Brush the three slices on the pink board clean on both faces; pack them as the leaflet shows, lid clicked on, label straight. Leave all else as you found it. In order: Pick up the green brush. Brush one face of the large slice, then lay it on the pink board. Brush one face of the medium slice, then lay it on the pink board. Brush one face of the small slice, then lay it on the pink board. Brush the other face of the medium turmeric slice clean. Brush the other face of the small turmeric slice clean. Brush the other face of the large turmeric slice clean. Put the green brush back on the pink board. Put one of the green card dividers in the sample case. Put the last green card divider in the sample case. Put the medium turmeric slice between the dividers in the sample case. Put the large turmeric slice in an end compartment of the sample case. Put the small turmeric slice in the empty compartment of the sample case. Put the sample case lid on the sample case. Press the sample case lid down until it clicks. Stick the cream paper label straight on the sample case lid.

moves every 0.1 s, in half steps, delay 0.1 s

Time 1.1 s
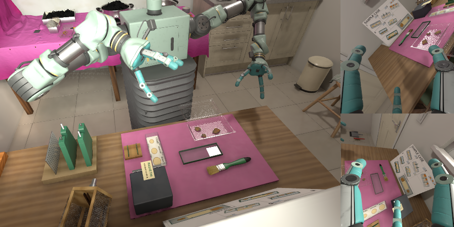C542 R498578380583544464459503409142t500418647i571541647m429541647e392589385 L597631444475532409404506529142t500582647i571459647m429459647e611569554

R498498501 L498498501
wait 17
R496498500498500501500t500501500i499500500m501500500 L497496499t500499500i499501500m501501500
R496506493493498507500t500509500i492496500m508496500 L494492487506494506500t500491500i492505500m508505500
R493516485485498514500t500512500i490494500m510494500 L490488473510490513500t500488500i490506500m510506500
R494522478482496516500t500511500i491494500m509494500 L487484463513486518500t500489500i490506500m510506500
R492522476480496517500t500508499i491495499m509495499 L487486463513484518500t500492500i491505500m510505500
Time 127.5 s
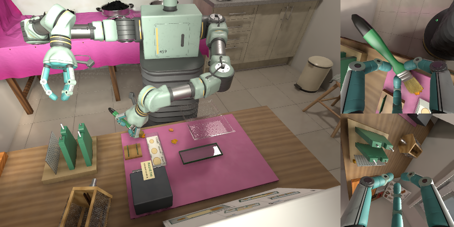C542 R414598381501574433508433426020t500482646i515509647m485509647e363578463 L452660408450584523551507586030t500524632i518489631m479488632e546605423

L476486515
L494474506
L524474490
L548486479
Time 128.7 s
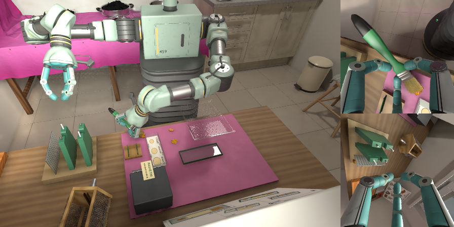C542 R414598381501574433508433426020t500482646i515509647m485509647e363578463 L452660408450584523551507586030t500524632i518489631m479488632e546605423

L476484515
L494474506
L524476490e518498498
L548486479e536502497
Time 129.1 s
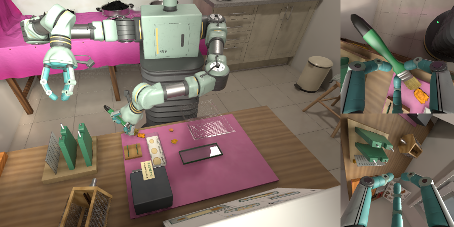C542 R414598381501574433508433426020t500482646i515509647m485509647e363578463 L449657410450584522551507586030t500524632i518489631m479488632e544603423

L548504479
L529514489
L509516499500502500500
L498512504
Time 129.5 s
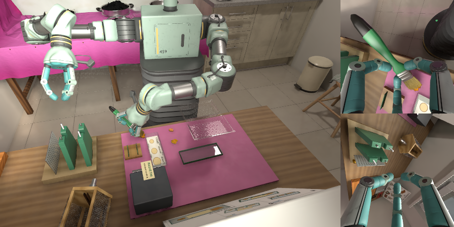C542 R414598381501574433508433426020t500482646i515509647m485509647e363578463 L456658407450584523551507586030t500524632i518489631m479488632e549605422

L486504511
L474500516
L468498520
L468496520
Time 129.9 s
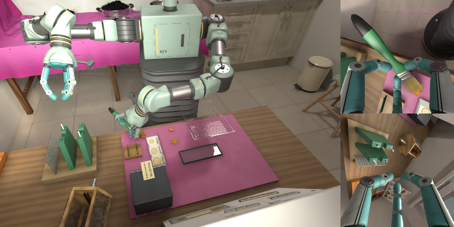C542 R414598381501574433508433426020t500482646i515509647m485509647e363578463 L452660408450584523552507585030t500524632i518489631m479488632e546605423

L477486516
L488472512
L498460515
L502456529
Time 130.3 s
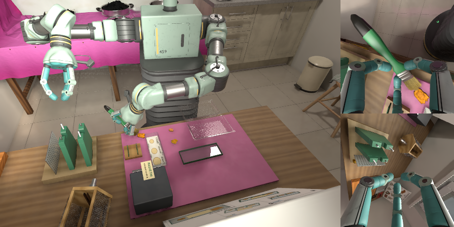C542 R414598381501574433508433426020t500482646i515509647m485509647e363578463 L448657410450584523552507585030t500524632i518489631m479488632e544603423

L503456550
L502456567
L502462567
L501470558
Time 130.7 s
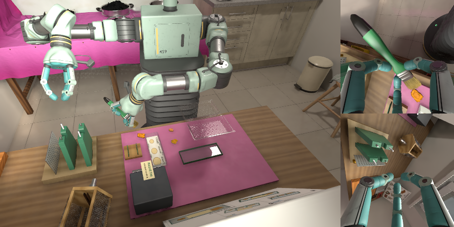C542 R414598381501574433508433426020t500482646i515509647m485509647e363578463 L448650418450584522552508585030t500524632i518489631m479488632e546599422

L503482536
hold
hold
L501498502
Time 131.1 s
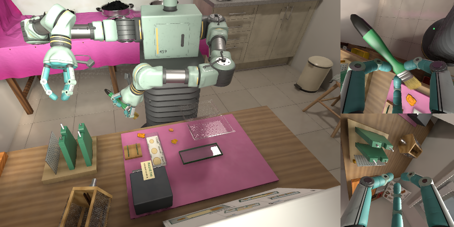C542 R414598381501574433508433426020t500482646i515509647m485509647e363578463 L448647424450584523552508585030t500524632i518489631m479488632e547598422

hold
L502498503500498500500
L511498498505492497500
R504496502502502499500 L523498491509482492500
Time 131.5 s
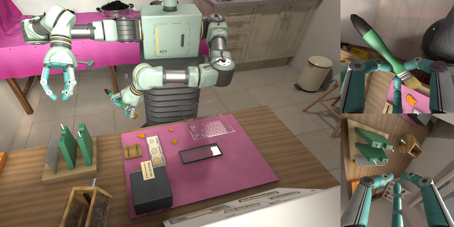C542 R414598381501574433508433426020t500482646i515509647m485509647e363578463 L449648424450584523551507586030t500524632i518489631m479488632e548598422

R512490500504506495500 L533498482514472489500
R521486499509514488500 L540500480517464485500
R534494498515522482500 L543500478518460484500
R541508498520528478500 L545500477520460483500
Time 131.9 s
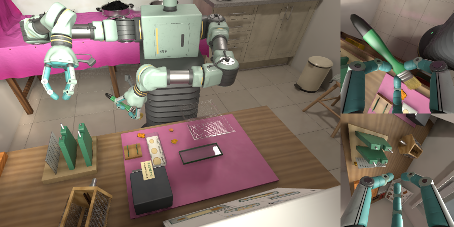C542 R416597381501577436499436423020t500482646i515509647m485509647e365576460 L455648421453586521533495594030t500524632i518489631m479488632e552597421

R547522497521532477500 L545500477520460483500
R547530497521534477500 L545502477518460484500
R547534497521536477500 L545500477517458482500
R547538499521536477500 L545500477517458482500
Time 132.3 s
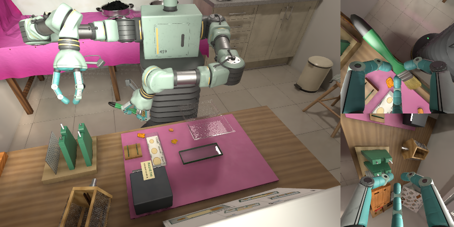C542 R424602380501585447475449418020t500482646i515509647m485509647e371574451 L462649416456588520508481598030t500524632i518489631m479488632e557596421

R547540499521536480500 L545500477517458482500
R546542498521536480500 L545502477517458485500
R547542497522536482500 L545502477517458485500
R547544497523538484500 L544500475515458486500e522500501
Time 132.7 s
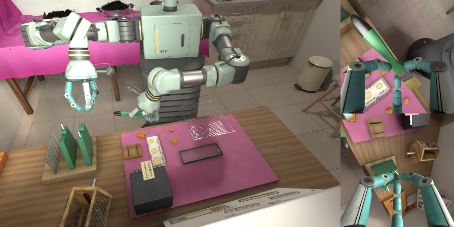C542 R432610380501591459451464420020t500482646i515509647m485509647e376575443 L470649412460590519480471594030t500524632i518489631m479488632e561594421

R547546497522538486500 L542500476514458484500e517502501
R546550498520540487500 L545500477514458484500e520498502
R546548498520540487500 L545498477514456484500e517496501
R546552498520540487500 L545500477514456484500e521496504
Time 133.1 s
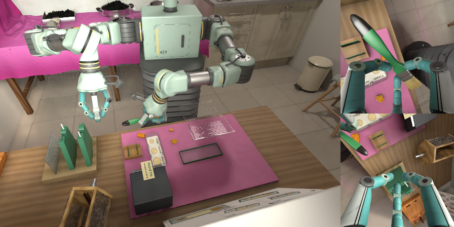C542 R440619379500596471431479431020t500482646i515509647m485509647e383578435 L478650407464592517455466582030t500524632i518489631m479488632e565594422

R547554497521540489500 L543502478514456484500e518500503
R547556497521540492500 L543502478512456485500e521494504
R548560498522540494500 L545504477512456485500
R546560498520540495500 L545500477512456485500
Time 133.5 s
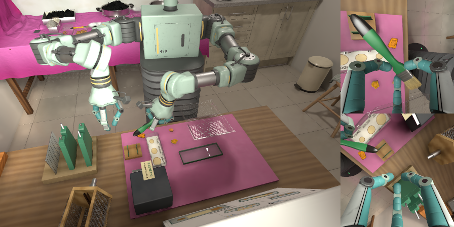C542 R448630379500599484415492448020t500482646i515509647m485509647e391583428 L485651403467593516431465564030t500524632i518489631m479488632e569593422

R546564498520540495500 L545498477513456487500
R544570499520540497500 L543502478512456488500
R539570499518534498500 L545502477510456486500
R531564500513526499500 L545502477510456486500
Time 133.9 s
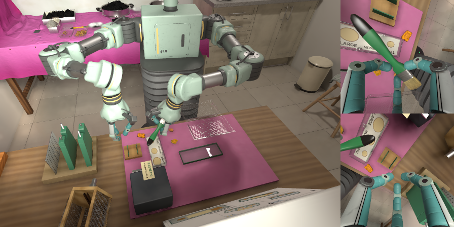C542 R455642378500600497405499469020t500482646i515509647m485509647e399590422 L493651398471595514415467540030t500524632i518489631m479488632e572592423

R517542501 L545502477510456486500
L545502477509454488500
L543500478508454486500
L543500478508454486500
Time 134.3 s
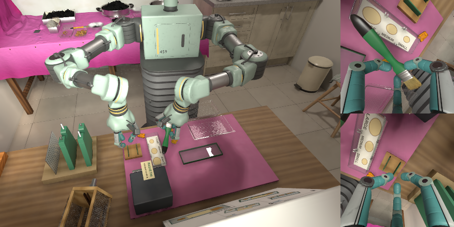C542 R457648378500600500403500475020t500482646i515509647m485509647e401594421 L501652394475596513405473513030t500524632i518489631m479488632e576591424

R501496502 L543502478509456488500
L545504477509456488500
L544504475507454489500
L544502475506454487500
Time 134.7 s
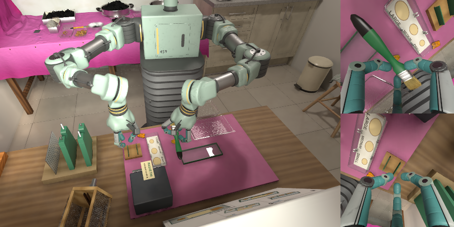C542 R457648378500600500403500475020t500482646i515509647m485509647e401594421 L508653390479597512403481486030t500524632i518489631m479488632e578590424

L545502477504454488500
L545502477505454490500
L545502477505454490500
L545502477505454490500
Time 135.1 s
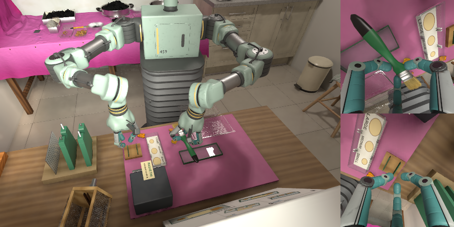C542 R457648378500600500403500475020t500482646i515509647m485509647e401594421 L516654385482598510410488458030t500524632i518489631m479488632e580590425

L543502478504454488500
L543502478504454488500
L543504478503454489500
L545504477503454489500
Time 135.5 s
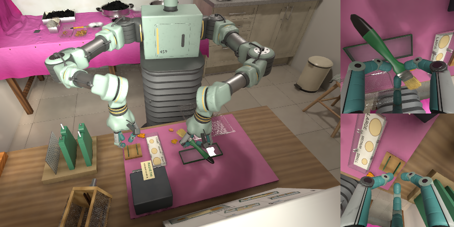C542 R457648378500600500403500475020t500482646i515509647m485509647e401594421 L523655381487599508425495435030t500524632i518489631m479488632e581589425

L545504477503452489500
L545504477503452489500
L545504477501452490500
L543504478501454490500
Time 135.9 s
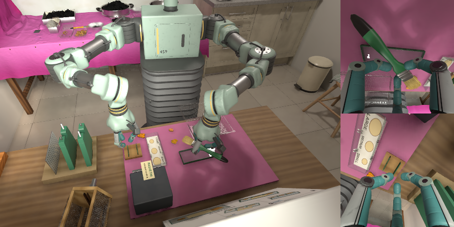C542 R457648378500600500403500475020t500482646i515509647m485509647e401594421 L531656376491599507446501416030t500524632i518489631m479488632e583589426

L543504478499454491500
L543504478499454491500
L543506478499454491500
L545506477499452491500
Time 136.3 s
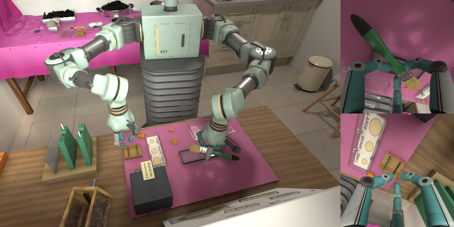C542 R457648378500600500403500475020t500482646i515509647m485509647e401594421 L539657372495600505472503404030t500524632i518489631m479488632e583590426

L543508478499452491500
L543508478497452492500
L543510478497454492500
L543514478497456492500
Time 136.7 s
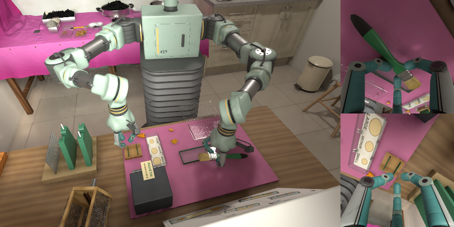C542 R457648378500600500403500475020t500482646i515509647m485509647e401594421 L546659368499600503501503400030t500524632i518489631m479488632e584591426

L536524482499462494500
L525534487499472494500
L513538494498484497500
L506534499
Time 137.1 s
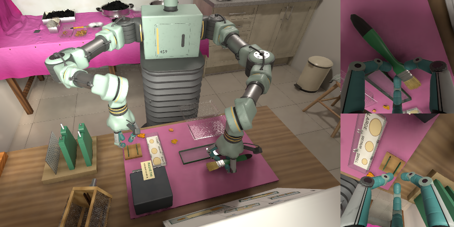C542 R457648378500600500403500475020t500482646i515509647m485509647e401594421 L551665364502600503520502402030t500524632i518489631m479488632e582594426

L502520503
hold
hold
L500498504
hold
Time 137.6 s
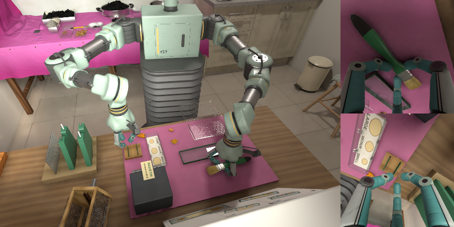C542 R457648378500600500403500475020t500482646i515509647m485509647e401594421 L552668364502600502521502402030t500524632i518489631m479488632e582596426

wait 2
R501520502 Lt500498499i500501499m502503498
R499542503501502502500 L502494503t500499500i499500500m501500500
R499560503 L502480503t500502500i501499500m499499500
R499560503 L501460502t500503500i503498500m497499500
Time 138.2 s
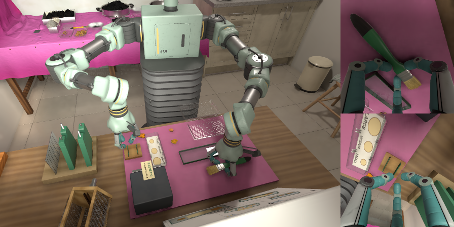C542 R457652378500600500403500475020t500482646i515509647m485509647e401597421 L552668364502600502521502402031t500525632i517488631m479487632e582596426

R499550503 L499434503t500504500i504498500m496499500
R500536504 L499418503
R499518503 L500418504i504499501
R501506502 L502432503i504499501
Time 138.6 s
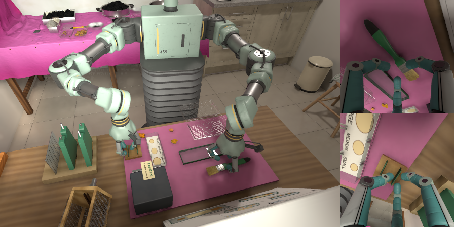C542 R457661378499600501403500475020t500482646i515509647m485509647e401602421 L552657364502600502521502402038t500529632i521486631m475486632e583588426

L502458503i503499502m500499500
Li502499501
hold
hold
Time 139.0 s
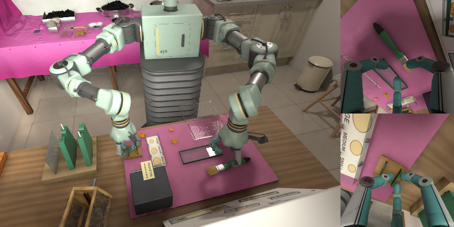C542 R457662378499600501403500475020t500482646i515509646m485509647e402602421 L552650364502600502521502402041t500529633i524486632m475485632e583585426

hold
hold
L499498506
hold
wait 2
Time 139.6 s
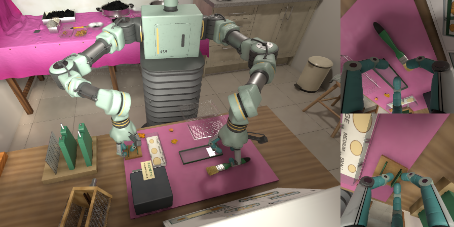C542 R457662378499600500403500475020t500482646i515509646m485509647e402602421 L552650364502600502521502402042t500529633i524485632m475485632e583585426

Rt500504500i497498500m504498500
Rt500505500i496497500
Rm505498500
Rt500505500i496497500m505497500
Rt500505500i496497500m505497500
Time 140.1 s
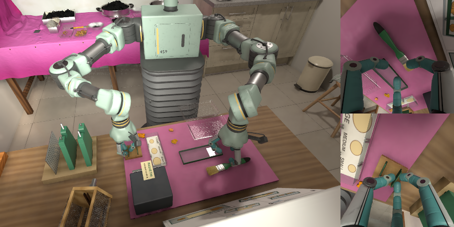C542 R457662378499600501403500475010t500487646i511506647m489507647e401602421 L552650365502600502521502402042t500529633i524485632m475485632e583585426

Ri496498500m505497500
Rt500505500i495498500m505497499
Rt500501499i498499499m503498498
Rt500504498i495497497m506496496
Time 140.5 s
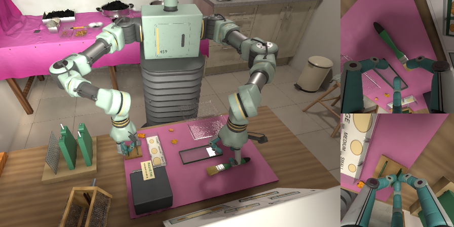C542 R457661378499600501403500475003t500490647i508505647m492505648e402602421 L552650365502600502521502402042t500529633i524485632m475485632e583585426

Rt500507495i492494494m509494494
R502494503t500510495i491493494m510493494
R502472503500498500500
R508450505502494499500
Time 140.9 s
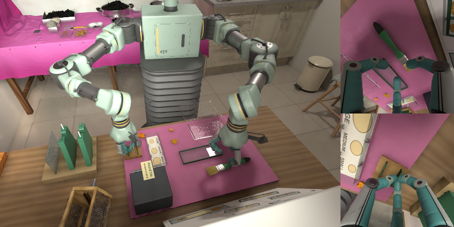C542 R457661378499600501403500475000t500491646i507504646m494504646e402601421 L551650364502600502521502402042t500529633i524485632m475485632e583585426

R518444506503480498500
R529456508508466497500
R534470510512458497500e533486482
R536478508511456495500e537488480 Le490510495
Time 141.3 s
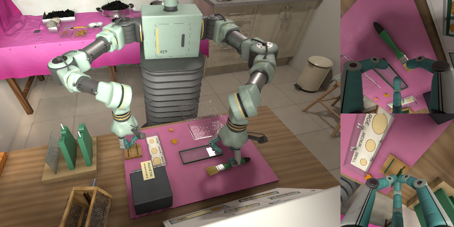C542 R461653379500600504408502460000t500491646i507504646m494504646e404596419 L552650365502600502521502402042t500529633i524485632m475485632e583585426

R537484510513456494500e538492481
R537486510510454494500i493493495m508493495
R537484510512454493500
R538488512509454492500
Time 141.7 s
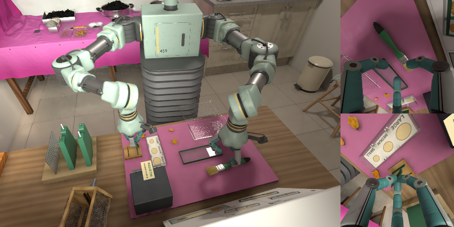C542 R467650381502599512423509437000t500491646i507504646m494504646e410594416 L552650364502600502521502402042t500529633i524485632m475485632e583585426

R537490510511456491500
R537490510511456491500
R537492510511456491500
R537494510510456489500i493492495m507492495
